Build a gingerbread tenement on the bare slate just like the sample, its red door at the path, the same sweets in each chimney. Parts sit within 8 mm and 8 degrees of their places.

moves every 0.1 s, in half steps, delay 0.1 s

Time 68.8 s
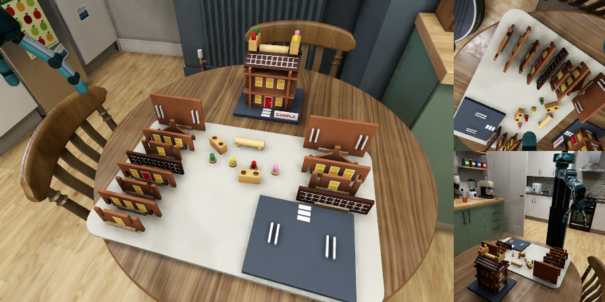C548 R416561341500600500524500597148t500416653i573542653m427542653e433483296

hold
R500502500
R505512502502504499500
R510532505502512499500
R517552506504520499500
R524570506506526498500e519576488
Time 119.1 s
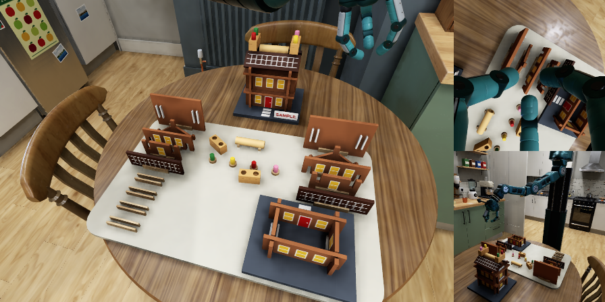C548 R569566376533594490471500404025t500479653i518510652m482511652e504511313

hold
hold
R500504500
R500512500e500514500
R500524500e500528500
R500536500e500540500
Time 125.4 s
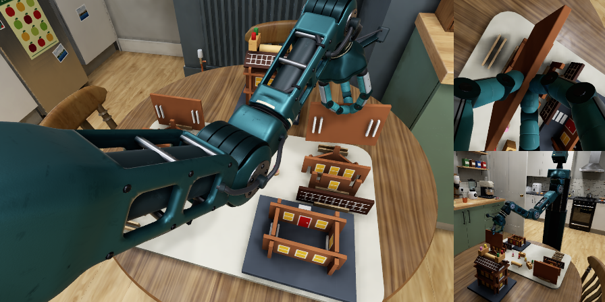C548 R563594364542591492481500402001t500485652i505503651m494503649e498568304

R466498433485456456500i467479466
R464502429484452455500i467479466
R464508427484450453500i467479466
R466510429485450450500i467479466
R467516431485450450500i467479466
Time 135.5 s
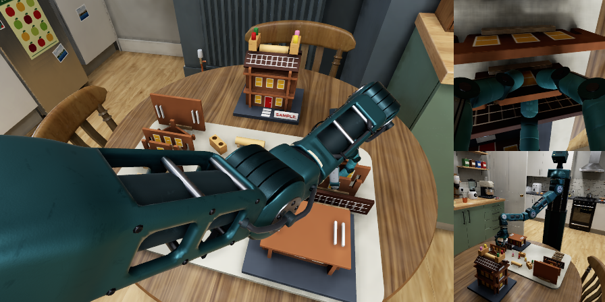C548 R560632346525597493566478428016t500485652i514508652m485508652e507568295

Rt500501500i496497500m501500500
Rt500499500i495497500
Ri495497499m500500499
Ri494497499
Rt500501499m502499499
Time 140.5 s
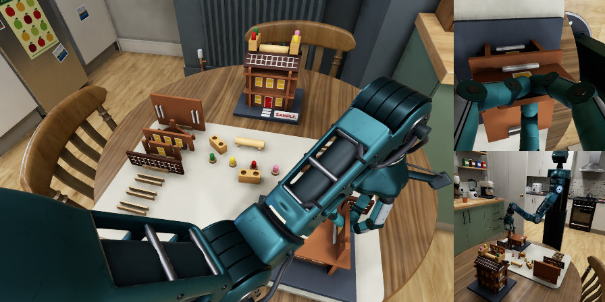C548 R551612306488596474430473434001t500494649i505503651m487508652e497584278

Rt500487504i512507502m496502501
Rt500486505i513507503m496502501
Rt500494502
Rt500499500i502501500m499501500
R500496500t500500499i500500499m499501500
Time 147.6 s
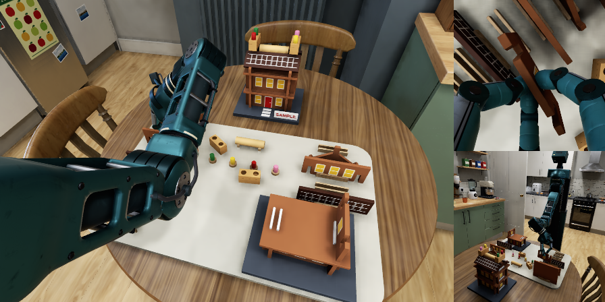C548 R465618373486598513599513503001t500494650i513508652m494503649e472579304

R591486448502544487500
R587486443502546487500
R584486438505548488500
R580486432505550488500
R574484426505552490500
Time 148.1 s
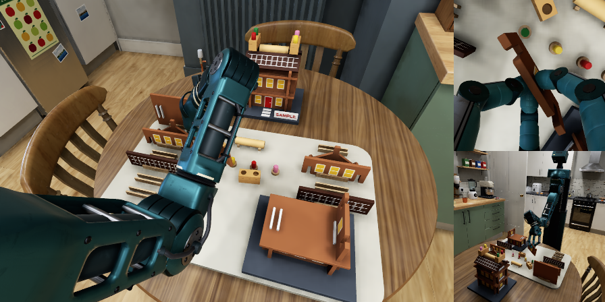C548 R489614360504598519593503463001t500494650i513508652m494503649e476587289

R568484421507552489500
R561482417507552489500
R556482413508552491500
R551482410510554493500
R544482408510552493500
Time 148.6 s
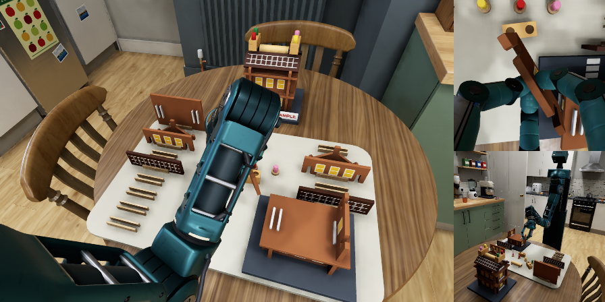C548 R507609339521596520566501425001t500494650i513508652m494503649e473594273

R531484416508548491500
R524488426508542493500
R516498447507530494500
R510506464505520494500
R505508482501510498500
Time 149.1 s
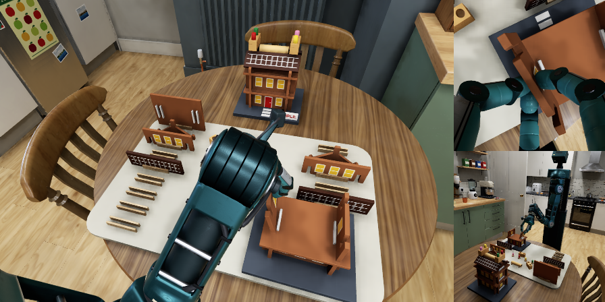C548 R515606318534593517532506406001t500494650i513508652m494503649e464597259

hold
hold
hold
R499504502498504499500
R497510505495508497500
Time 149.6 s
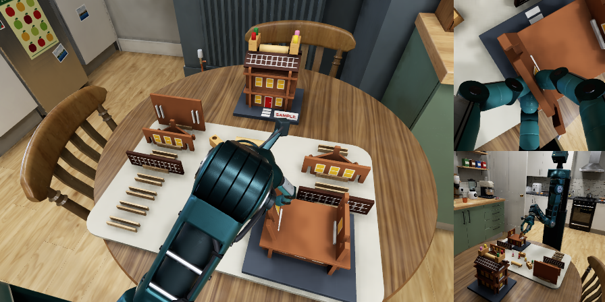C548 R516607316535592516528506404001t500494650i513508652m494503649e462597257

R497514503
R499512502
R498512501
R498512501501502502500
R504508499504502513500
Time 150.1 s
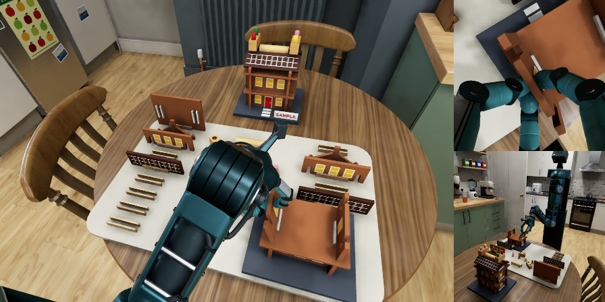C548 R515610317537592513525504403001t500494650i513508652m494503649e460597256

R513504496509500529500
R521502494511500536500
R523502493510500535500
R513502496507500523500
R504500499
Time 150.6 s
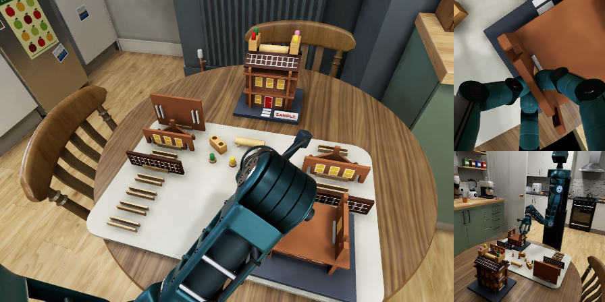C548 R518612316515597519522516404001t500494650i513508652m494503649e467597259

hold
hold
hold
Rt500524481i462478466m529483473
Rt500512491i475485482m516491487
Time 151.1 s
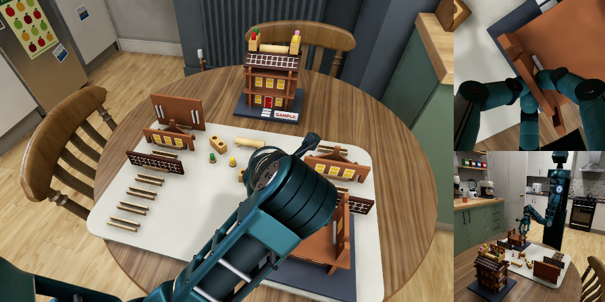C548 R518612316511597520521518404001t500494650i513508652m494503649e469596260

Rt500494500i494497496m498501500
Rt500487503i503502500m489506504
Rt500486503i504502500
Rt500488503m489506504
Rt500496501m495503502
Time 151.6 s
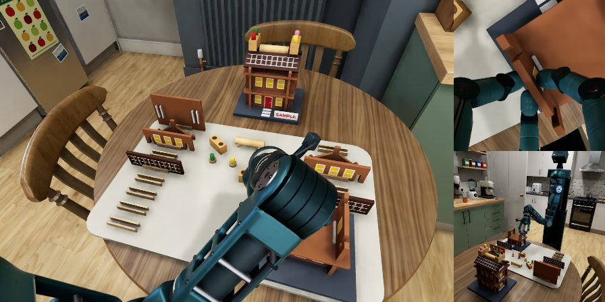C548 R518612316512597520521518404016t500483652i515509652m487507651e469596260

Rt500501500m498501500
R500494500t500501500
R500482500
R500470500
R500464500
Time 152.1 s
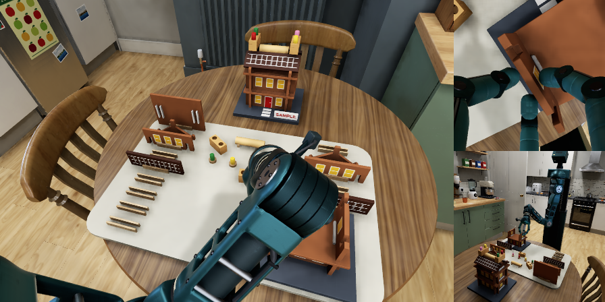C548 R518610316512597520521518404024t500480653i517510653m483510652e470596260

R494466508
R480472523
R462484540499496496500
R449492555496488487500
R443500563492476473500
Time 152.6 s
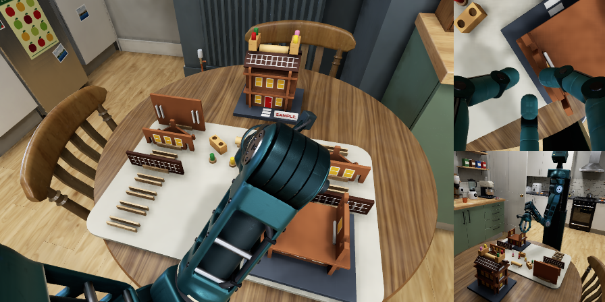C548 R515603320512597520522517404024t500479653i517510653m483510652e472595264

R442504563488462460500
R442506559486454452500
R445508554485450450500
R450510550485448450500
R454510549484446453500
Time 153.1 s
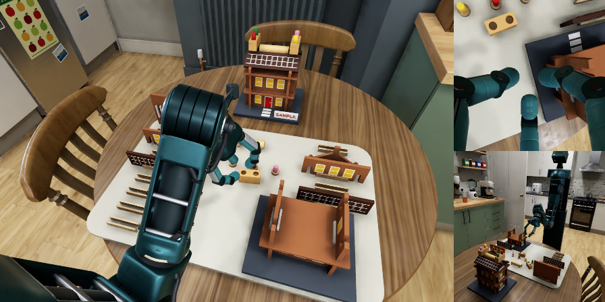C548 R501604336540590518554493416024t500479653i517510653m483510652e465596268

R455510547484444455500
R457510544485444456500
R458512542484444459500
R460510541482442460500
R462510540482440460500
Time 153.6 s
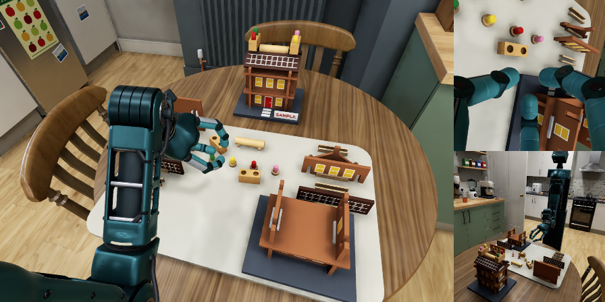C548 R490606348562572532576455454024t500479653i517510653m483510652e460596269

R463510538482440461500
R465512537483440463500
R467510535481440464500
R468510534481438464500
R470510534480438466500
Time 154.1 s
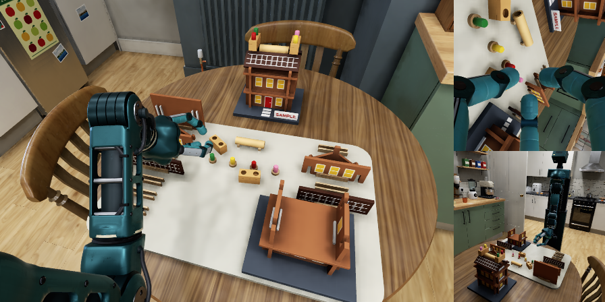C548 R480608359561557556566425504024t500479653i517510653m483510652e457596270

R470510534480438468500
R470510534480438468500
R472510533478436469500
R472510533476436469500
R474508533476436469500
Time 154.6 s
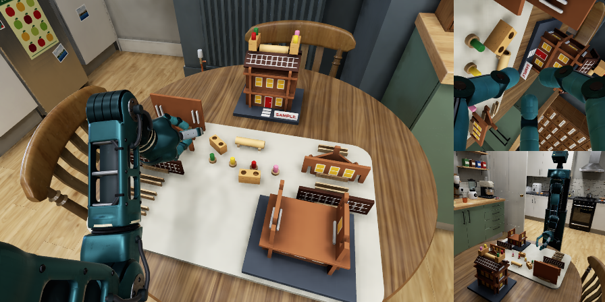C548 R472611368540553575526415546024t500479653i517510653m483510652e456595274

R474508533477436471500
R476508532475438472500
R476508530475438472500
R476508530473436473500
R476508530473436473500
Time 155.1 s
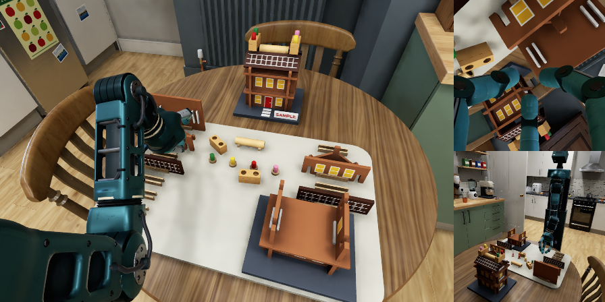C548 R464614377508565575467430564024t500479653i517510653m483510652e456591286

R476508530471438473500
R476510530471438473500
R477510530470438476500
R479510527470438476500
R479508527469438474500
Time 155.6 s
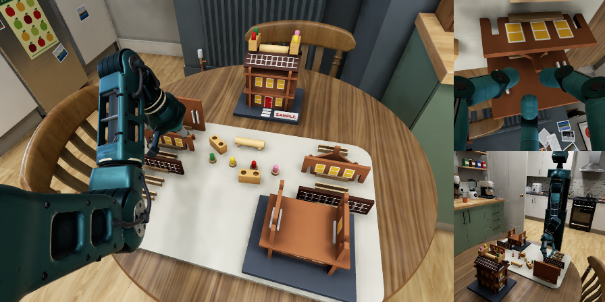C548 R458616384489581557425456549024t500479653i517510653m483510652e455585298

R480510525467440472500
R480510525467440472500
R482512522467442474500
R485512519468446476500
R487510514470450477500
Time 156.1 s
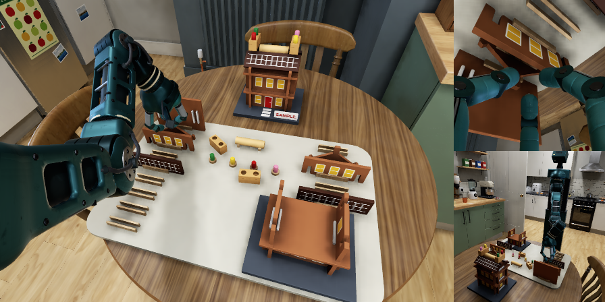C548 R453620389488597523401486508024t500479653i517510653m483510652e450573313

R491508511475458480500
R495508506483470484500
R499506502489482491500
hold
hold
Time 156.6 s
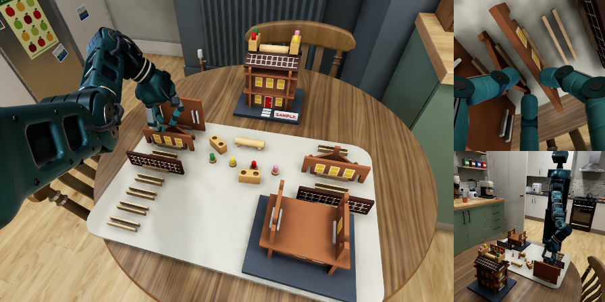C548 R452622391500600500403500477024t500479653i517510653m483510652e446561322

hold
R499512498
R499526498501500498500
R499534498
R500534500500500500500t500504500i497498500m502499500
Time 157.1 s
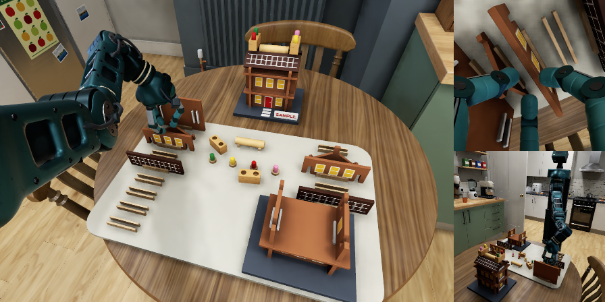C548 R451625391500600500403500476024t500479653i517510653m483510652e445561322

R500528500t500506500i495497500m504498500
R500522500t500506500
R500512500t500506500i495497500m504498500
Rt500506500i495497500m504498500
Rt500501499i499500499m504498500
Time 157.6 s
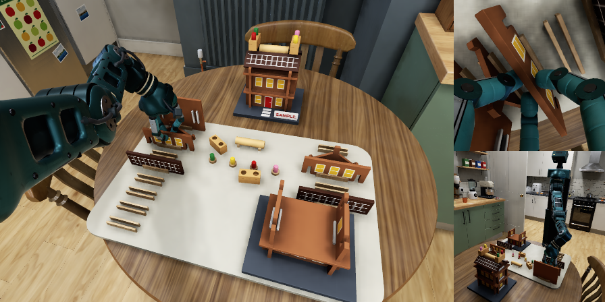C548 R451631391500600500403500476013t500486653i513508653m486508652e445560323

Ri500500499m505497500
Rm505497500
Rm505497499
Rm506497499
Rt500506497i491495495m509495494
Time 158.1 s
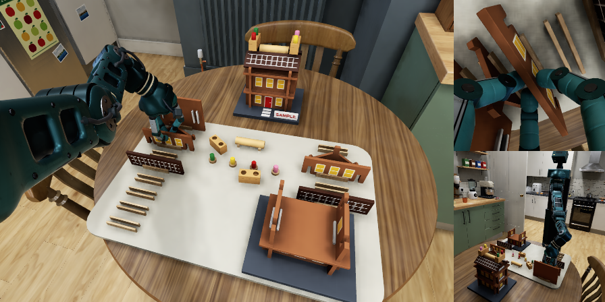C548 R451631391500600500403500476010t500487652i515508653m491505653e445560323

Rt500518490i475485483m524486482
Rt500528481i463479468m535480466
Rt500527480i460477463m536479462
Rm535480464
R500498500t500524482i461477464
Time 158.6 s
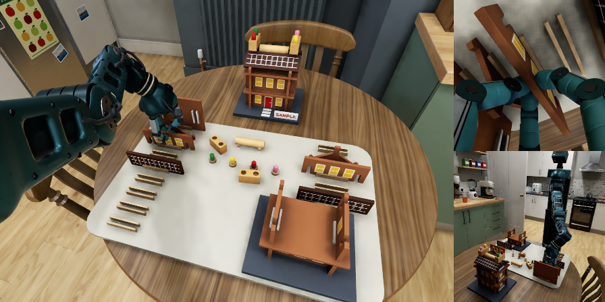C548 R451631391500600500403500476002t500494649i513508652m495503651e445560323

R500488500
R500476500
R505468496500502500500
R512466492499504502500
R525466480497504505500
